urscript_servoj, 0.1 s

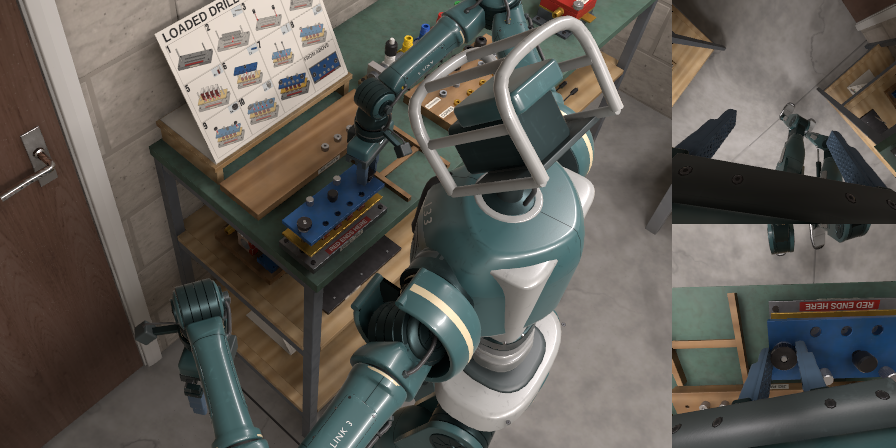R joints 112 47 -122 125 -86 68 70, 362 -182 109, -1 1 -100, -4 100 1, 29. L joints 133 94 -122 129 -86 100 -121, 302 383 186, 0 0 -100, 39 -92 0, 110. Torso joints 437. Base. Camera -129 747 1286, 31 -52 -79, -83 -56 4
servoj([1.9486, 0.8245, -2.1353, 2.1732, -1.4982, 1.1931, 1.2214]) # right
rq_move(189) # right
servoj([2.3237, 1.6489, -2.1356, 2.2548, -1.4963, 1.7488, -2.1104]) # left
rq_move(0) # left
set_torso([0.437])
set_base([0.000, 0.000, 0.0000])

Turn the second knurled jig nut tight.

servoj([1.9609, 0.8150, -2.1511, 2.1699, -1.5024, 1.1818, 1.7101]) # right
rq_move(198) # right
servoj([2.3224, 1.6467, -2.1371, 2.2534, -1.4966, 1.7464, -2.1100]) # left
set_base([0.000, 0.000, -0.0004])
